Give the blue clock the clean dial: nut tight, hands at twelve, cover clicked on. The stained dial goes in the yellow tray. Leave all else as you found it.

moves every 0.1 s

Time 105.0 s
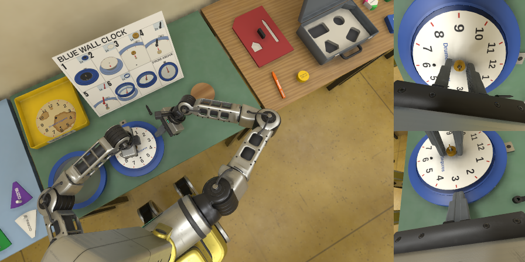C577 R458735302438570464449499586000e560687300 L435733289500600501474499597030e386691239

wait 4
L500501501
hold
hold
L500501500500499500470
hold
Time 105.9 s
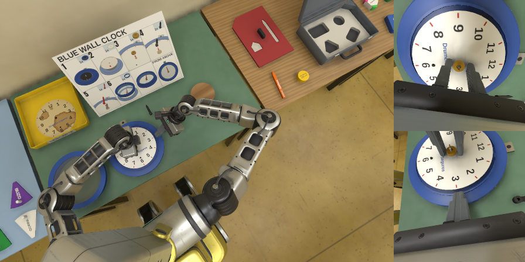C577 R458735302438570464449499586000e560687300 L435733289500600501474499596021e386691239

hold
hold
L500500501500504500500
L500500501500523500500
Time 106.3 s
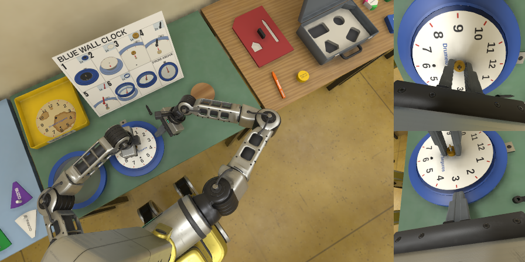C577 R458735302438570464449499586000e560687300 L435733289500600501476499597021e386691239

L500500501500544500500
L500500501499553500500
L500500501500554500500
L500500501500554500500
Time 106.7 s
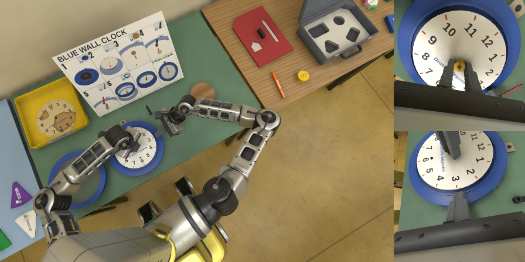C577 R458735302438570464449499586000e560687300 L435733289500600500556500583021e385688239

L500500501500554500500
L500501501500554500500
L500501501500555500500
L500501501500555500500
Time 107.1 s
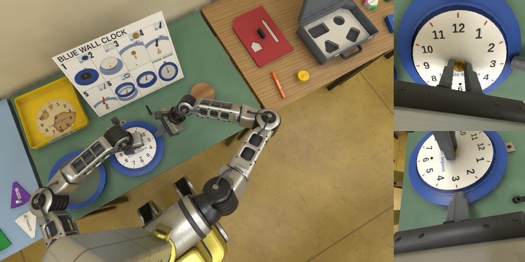C577 R458735302438570464449499586000e560687300 L435733289500600500599500514021e384685239

L500501501500554500500
L500501501500554500500
L500501501500554501500
L500501501500554501500
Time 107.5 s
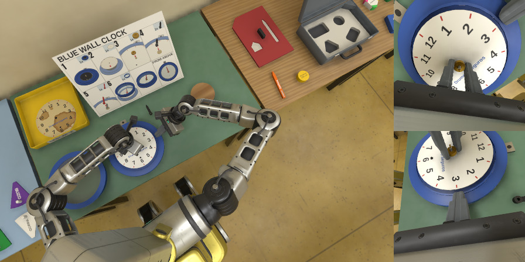C577 R458735302438570464449499586000e560687300 L435733289500600500577500437021e384682239

L500501501500555500500
L500501501500555500500
L500501501500554500500
L500501501500554500500
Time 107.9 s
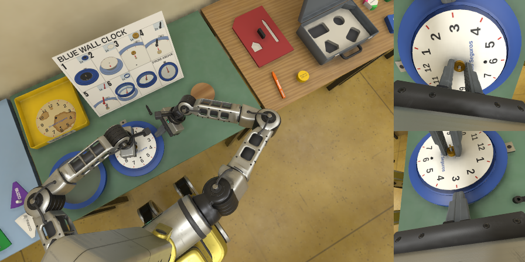C577 R458735302438570464449499586000e560687300 L435733289500600500515500401021e383680239

L500501501500555500500
L500501501500555500500
L500501501500554500500
L500501501500554500500
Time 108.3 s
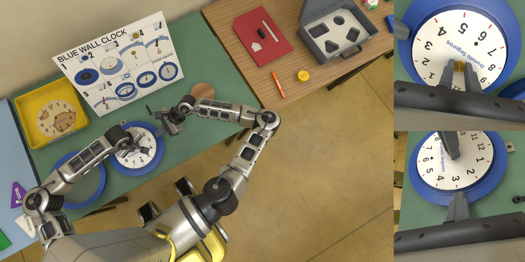C577 R458735302438570464449499586000e560687300 L435733289500600500437500422021e383679239

L500501501500554500500
L500501501500554501500
L500501501500555501500
L500501501500555500500
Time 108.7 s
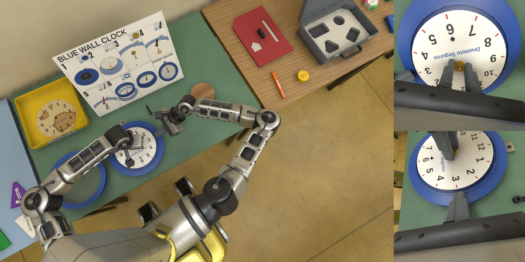C577 R458735302438570464449499586000e560687300 L435734289500600500400500505021e383677240

L500501501500550500500
L500501501500531500500
L500501501500511500500
hold
